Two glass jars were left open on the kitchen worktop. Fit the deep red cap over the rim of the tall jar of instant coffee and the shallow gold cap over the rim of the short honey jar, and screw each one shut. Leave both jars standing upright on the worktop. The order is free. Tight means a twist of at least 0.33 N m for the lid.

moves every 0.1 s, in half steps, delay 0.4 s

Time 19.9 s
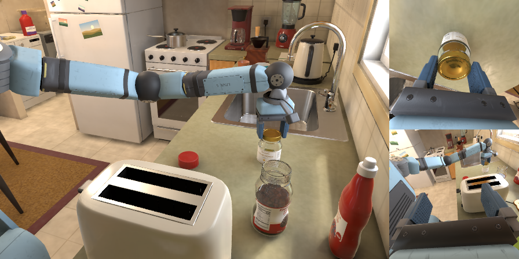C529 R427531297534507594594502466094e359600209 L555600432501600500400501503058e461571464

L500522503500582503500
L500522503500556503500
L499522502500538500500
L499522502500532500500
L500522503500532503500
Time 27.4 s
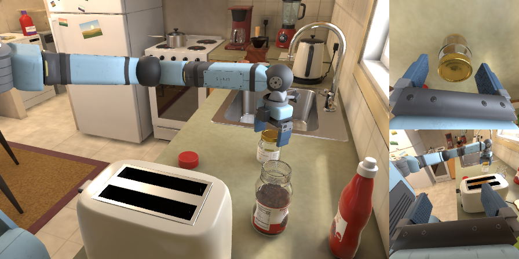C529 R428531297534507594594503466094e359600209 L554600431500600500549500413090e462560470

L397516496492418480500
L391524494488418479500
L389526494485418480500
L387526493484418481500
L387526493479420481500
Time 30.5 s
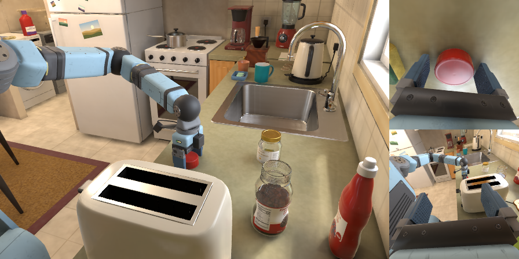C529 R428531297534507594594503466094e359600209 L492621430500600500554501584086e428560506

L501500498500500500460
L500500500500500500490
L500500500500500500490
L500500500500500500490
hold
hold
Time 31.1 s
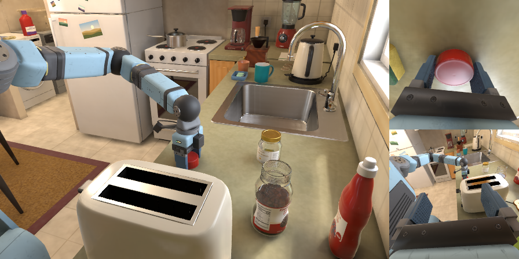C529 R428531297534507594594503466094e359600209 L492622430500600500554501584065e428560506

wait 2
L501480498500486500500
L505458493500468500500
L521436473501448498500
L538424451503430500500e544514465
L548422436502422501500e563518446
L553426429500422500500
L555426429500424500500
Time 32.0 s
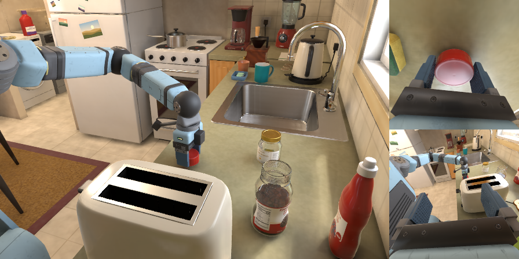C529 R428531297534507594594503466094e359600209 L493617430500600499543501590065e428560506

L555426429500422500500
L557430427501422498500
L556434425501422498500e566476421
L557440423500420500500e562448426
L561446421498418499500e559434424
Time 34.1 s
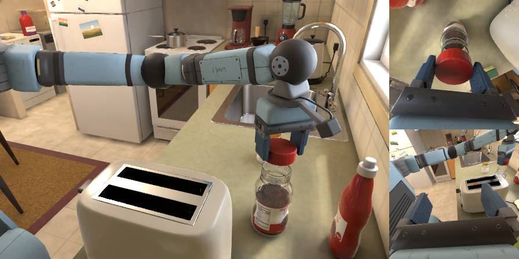C529 R428531297534507594594503466094e360601209 L540573368500600500402500479065e474551440

L498522499
L500518500
L500514500
L500514500
L500510500
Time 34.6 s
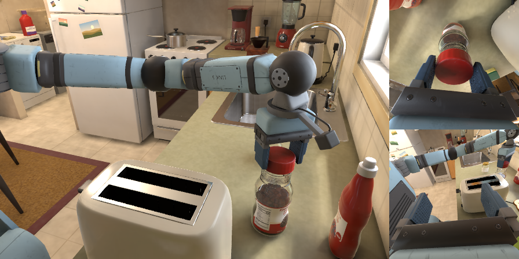C529 R428531297534507594594503466094e360601209 L539579367500600501402500479065e473554440

L500506500
L500504500
hold
hold
hold
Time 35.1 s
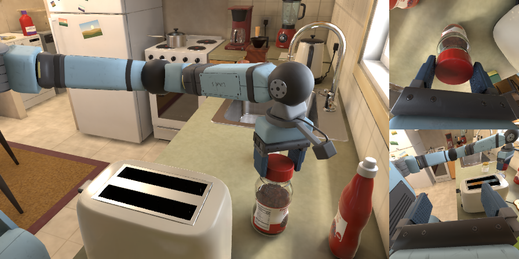C529 R428531297534507594594503466094e360601209 L539583368500600501402500479065e473555440

L500502500
L500508500
L500510500500502500500
L500510500500504500500
L500508500500510500500
L500510500500522500500
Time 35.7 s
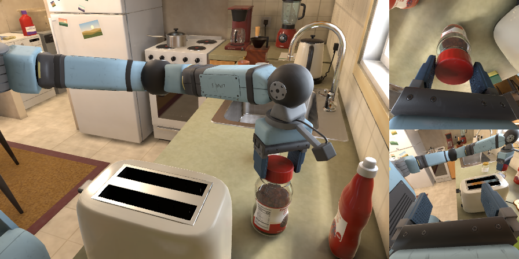C529 R428531297534507594594503466094e360601209 L539584368500600501402500479065e473556440

L500514500500542500500
L500516500502566501500
L502516501502582501500
L502518501502588501500
L500518500500592500500
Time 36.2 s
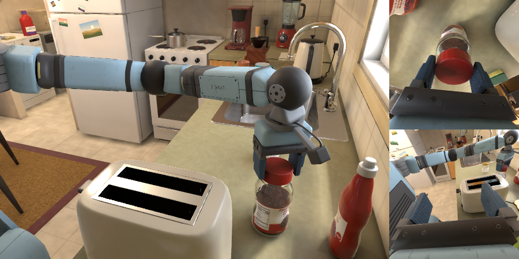C529 R427531297534507594594503466094e359601209 L539585368500600500400500497065e473556441

L500518500500594500500
L503520500502594501500
L502520501502594501500
L502520501500594500500
L502520501499594502500
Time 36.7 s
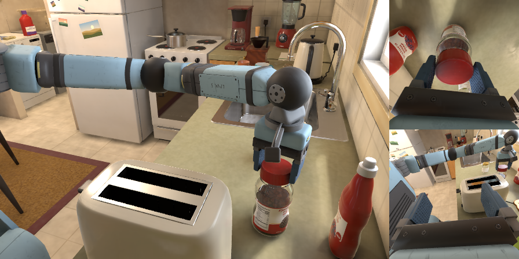C529 R427531297534507594594502466094e359601209 L539585367501600500425500566065e473554441

L500520500499594502500
L500520500500594500500
L500520500499594502500
L500522500499592502500
L500522500500594503500
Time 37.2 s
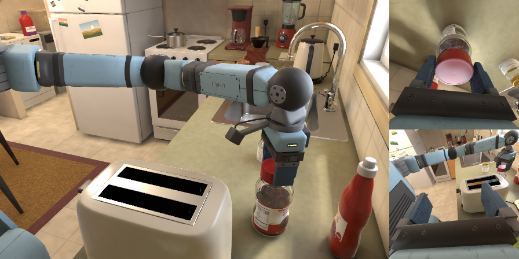C529 R427531297534507594594502466094e359601209 L540585367500600500504500600065e473552441

L500522500500594503500
L499520502500594503500
L499520502500594503500
L499522502500594503500
L499522502500594503500
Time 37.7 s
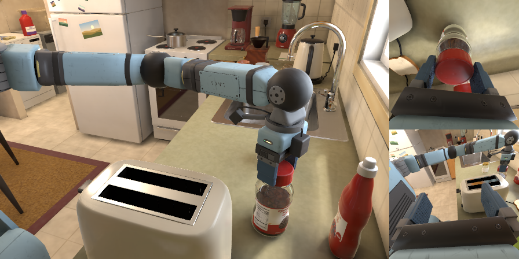C529 R427531297534507594594502466094e359601209 L540585367501600501580499560065e473551441

L499522502500592503500
L499520502500586503500
L499522502500574503500
L499522502500542503500
L499520502502514501500
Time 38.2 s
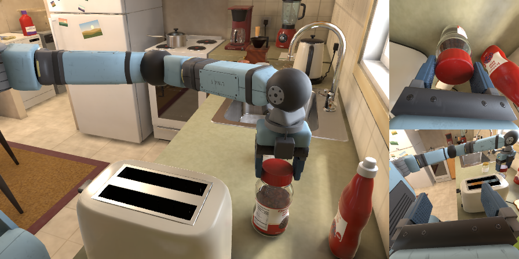C529 R427531297534507594594502466094e359601209 L540585367501600500597499475065e473550442

hold
hold
L499522502502502504500
L499528502502506504500
L499532502500510503500
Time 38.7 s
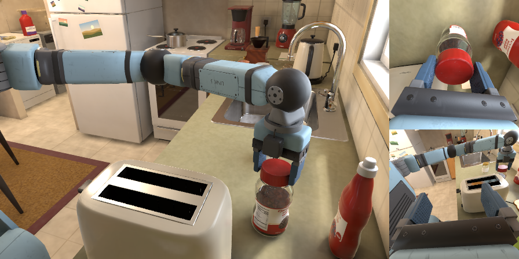C529 R427531297534507594594502466094e359601209 L539585367501600500577499437065e473549442

L499534502500520503500
L500538503502530504500
L500540503502536504500
L499540502502538504500
L499540502502540504500
L500542503502540504500
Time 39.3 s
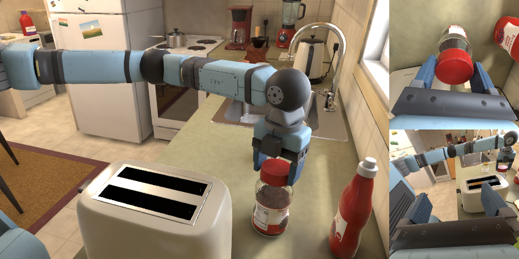C529 R427530297534507594594502466094e359601209 L539585367501600499572499430065e473549442

L500542503502540504500
L500542503503540502500
L502542504502540501500
L502540504502542501500
L502542504503542502500
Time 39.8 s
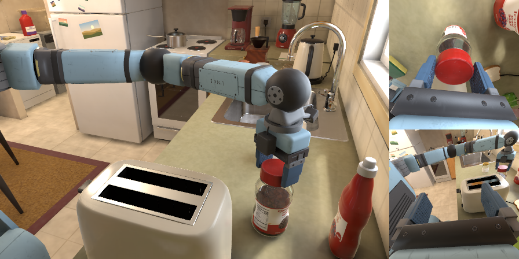C529 R427531297534507594594502466094e359601209 L539585367501600499543499410065e473549442

L504542505503542502500
L504542505503542502500
L504542505502542504500
L505542503500536503500
L505544503502530501500
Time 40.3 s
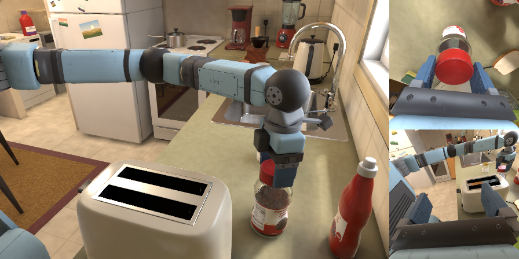C529 R426530297534507594594502466094e359601209 L539586367501600500508499400065e473548442

hold
L503544502502508504500
hold
hold
hold
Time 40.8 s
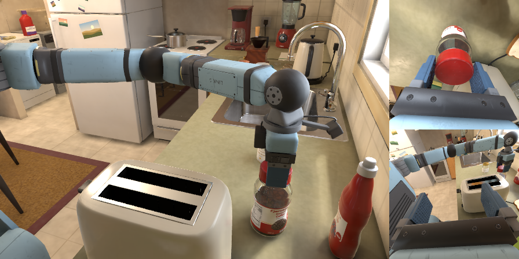C529 R426530297534507594594502466094e359601209 L539586367501600500476500403065e473548443

L503546502502506504500
L503548502502510504500
L503550502502514504500
L503552502502516504500
L503552502502518504500
L503552502502520504500
L503550502502518504500
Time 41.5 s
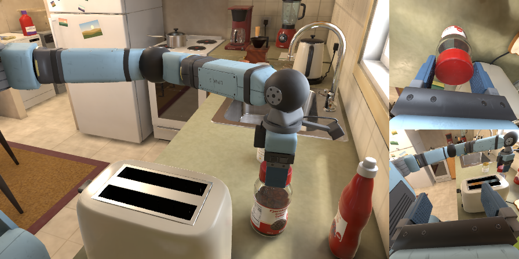C529 R426530297534507594594502466094e359601209 L539586367501600500472500404065e473548443

L505550503502516504500
L505550503502512504500
L503552502502508504500
L503552502502508504500
hold
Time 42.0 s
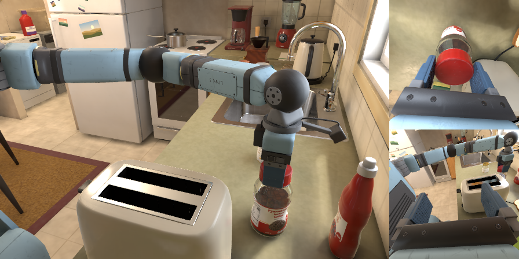C529 R426530297534507594594502466094e359601209 L539586367501600499461500408065e473548443

L503552502502508504500
hold
hold
L503540502
L503526502502504504525
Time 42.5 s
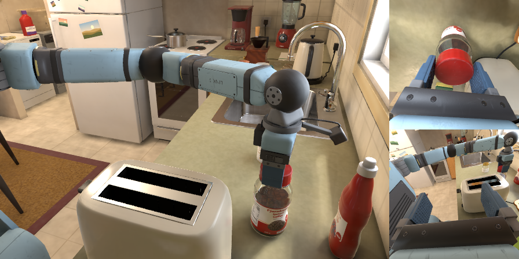C529 R426530297534507594594502466094e359601209 L539586367501600499456500410065e473548443

L503516502
L502508504
L500506503
hold
hold
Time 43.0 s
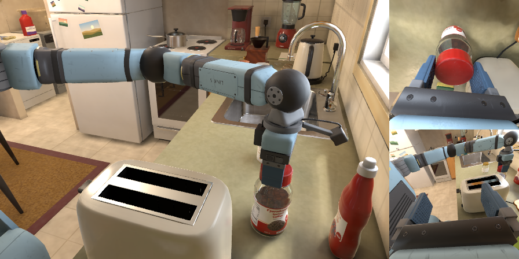C529 R427531297534507594594502466094e360601209 L539586367501600499455500411065e473548443

L500500500
hold
hold
hold
L500482500500498500500
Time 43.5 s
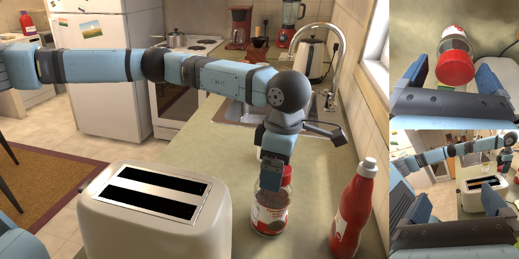C529 R427530297534507594594503466094e360600209 L539586367500600500454500411090e473547443

L500462500501494498504
L489440502499486494500
L475424507495480489500
L454430516491480479500
L433446521488480469500
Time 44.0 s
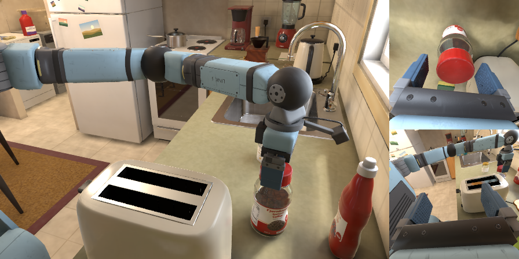C529 R428531297534507594594503466094e360601209 L539584368500600500455500411090e473547443

L424460524486482471500
L421466525487482474500
L422470523486484478500
L428474522488486482500
L447480516492488487500
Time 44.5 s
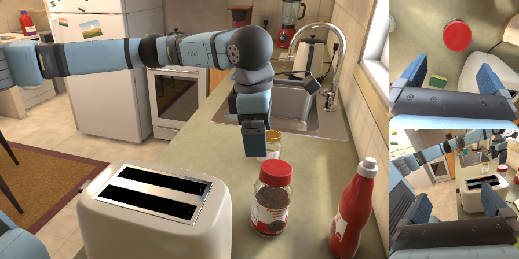C529 R427531297534507594594503466094e360601209 L527566371520598494472500404094e470541457

L469488510495492494500
L488498504
L497502500
hold
hold
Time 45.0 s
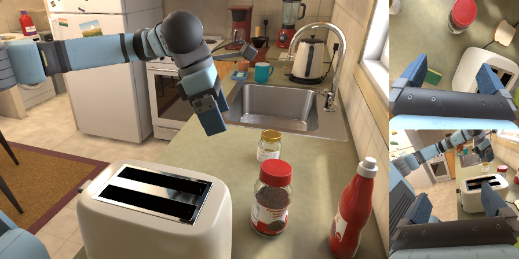C529 R427531297534507594594503466094e360601209 L509559377539591488485494401094e461540474

hold
hold
hold
hold
hold
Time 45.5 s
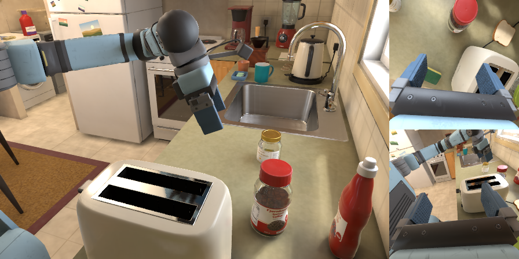C529 R428531297534507594594503466094e360601209 L508559377539591488485494401094e460540476

hold
hold
hold
hold
hold
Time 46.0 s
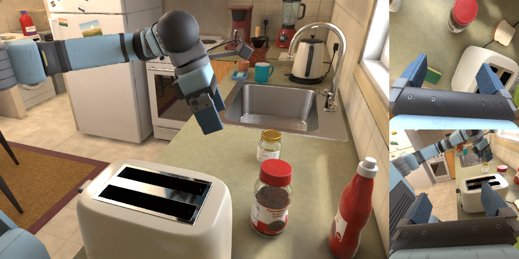C529 R428531297534507594594503466094e360601209 L508559377539592488485494401094e460540476

done
